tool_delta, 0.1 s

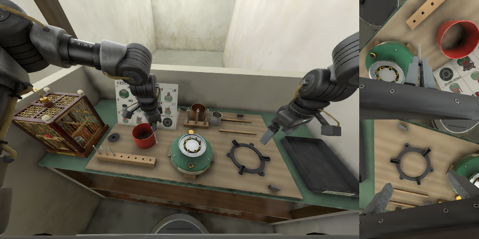R 359 358 269, 0 100 1, -94 1 -35, 110. L -115 405 351, -1 100 -1, -49 0 87, 6. Base. Head 0 45. Camera 651, 0 71 70, 100 0 0

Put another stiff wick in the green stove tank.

R500500500500500500500 L430476486500499500494 B500500500
